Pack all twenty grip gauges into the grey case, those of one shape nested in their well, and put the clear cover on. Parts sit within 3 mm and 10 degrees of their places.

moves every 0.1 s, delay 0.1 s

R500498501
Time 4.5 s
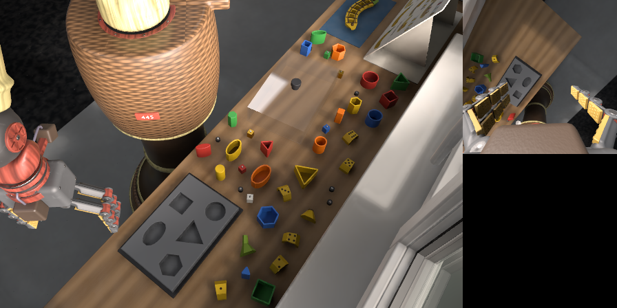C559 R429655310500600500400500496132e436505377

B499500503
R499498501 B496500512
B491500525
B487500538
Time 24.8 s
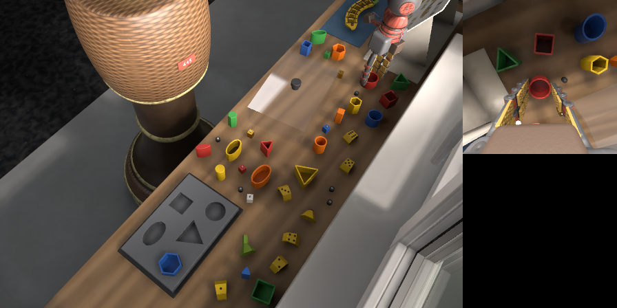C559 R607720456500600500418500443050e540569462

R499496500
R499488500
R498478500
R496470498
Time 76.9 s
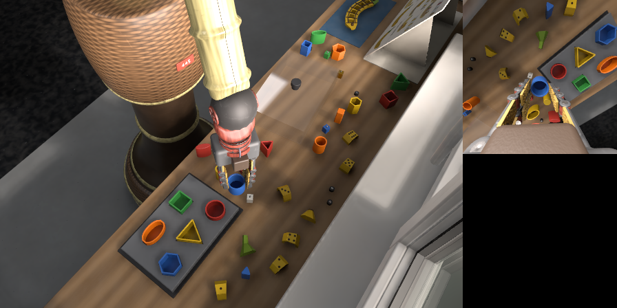C559 R498697351501600501404501472041e475536398

R469511481499499501500
R479513488
R490513495
R497513500
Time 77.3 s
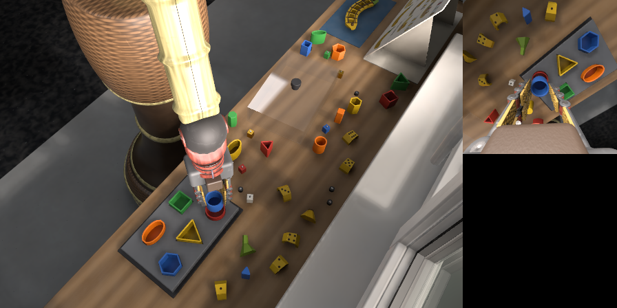C559 R486702343500600501404500471041e468540391

R501509502
R501505502
hold
hold
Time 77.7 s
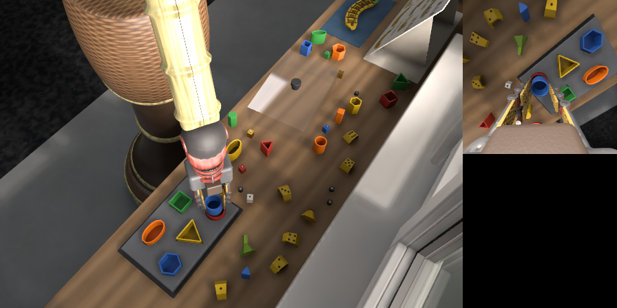C559 R486706344500600500404500471041e468544389

hold
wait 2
R502499501
R502499502
hold
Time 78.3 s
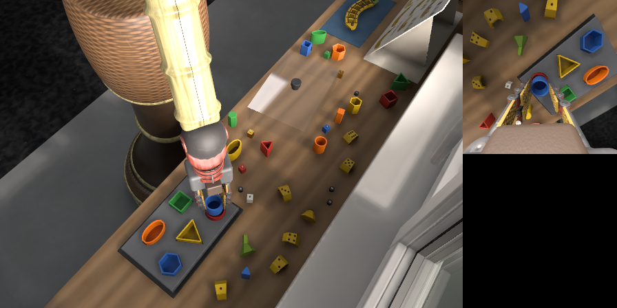C559 R487706344500600500404500471041e468544389

hold
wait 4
R500499501
R499501501
R499504501
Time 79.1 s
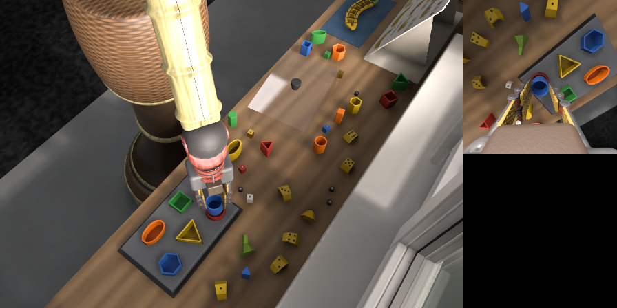C559 R487707344500600500404500471041e469544389

R500506501
R500508501
R500509501
R499510501
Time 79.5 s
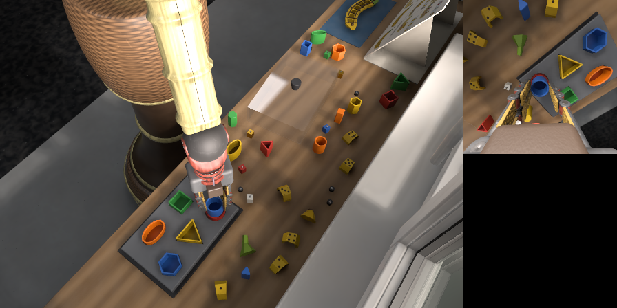C559 R487709343500600500404500471041e469547388

R500509501
R500507501
R500504502
R500501501
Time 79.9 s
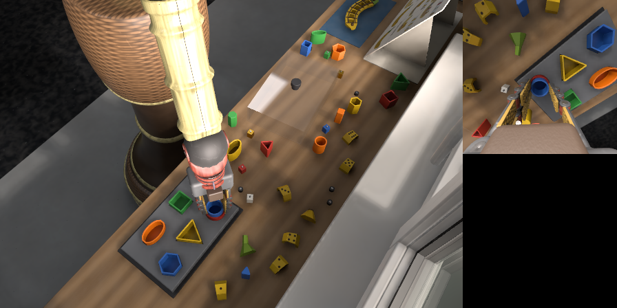C559 R487714343500600500404500471041e470550386

hold
hold
hold
R500498502500500500511
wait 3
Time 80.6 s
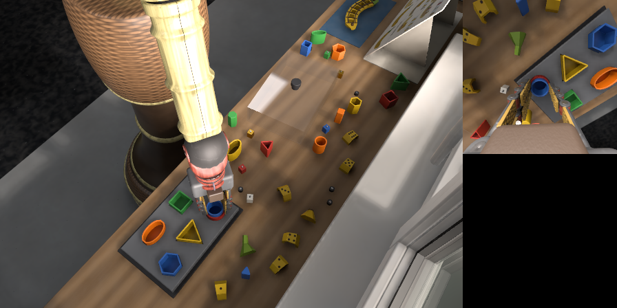C559 R487715344500600500404500471041e470551386

hold
hold
hold
hold
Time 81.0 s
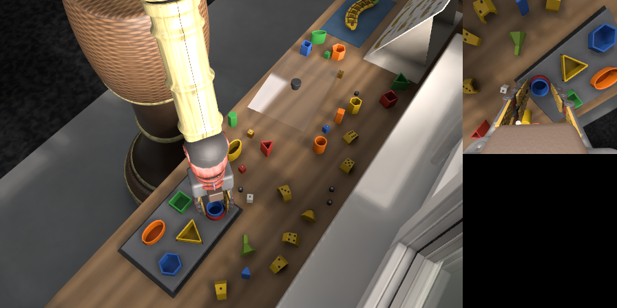C559 R487715344500600500404500471052e470551386

R500494501
R501486502
R508480507
R519480515
R531483522500499500496
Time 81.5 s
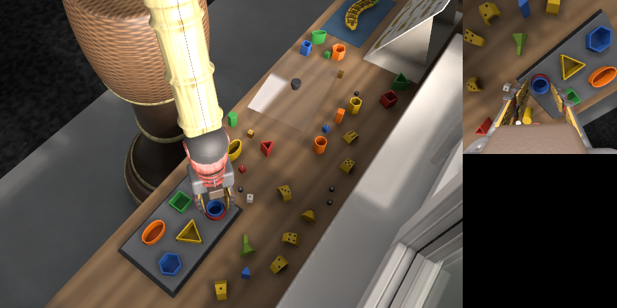C559 R488710344500600500404500471052e470547388

R540486528500498500500
R544487531500498500500
R545489533500498500500
R545490532500498499500
